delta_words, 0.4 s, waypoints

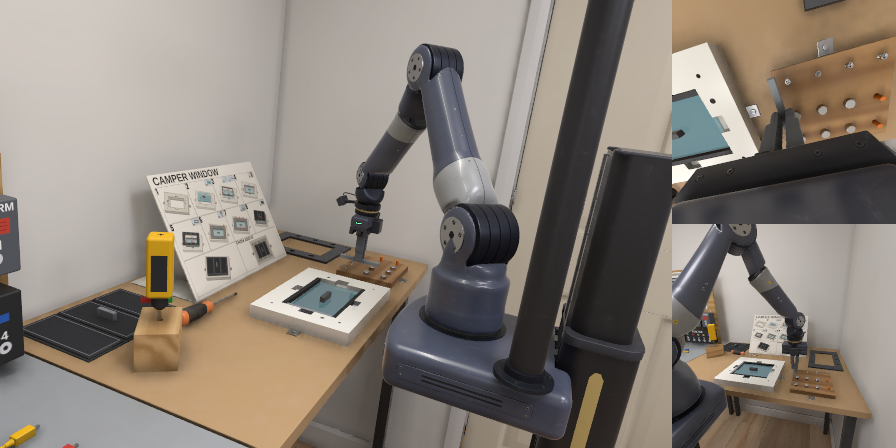R 110 412 1263, -3 100 2, 36 -1 93, 8. Base. Camera 481, 3 25 97, 99 -11 0

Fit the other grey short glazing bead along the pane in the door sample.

R left 38 down 2 near 90 cw 1 tipleft 1 close 8 B500500500
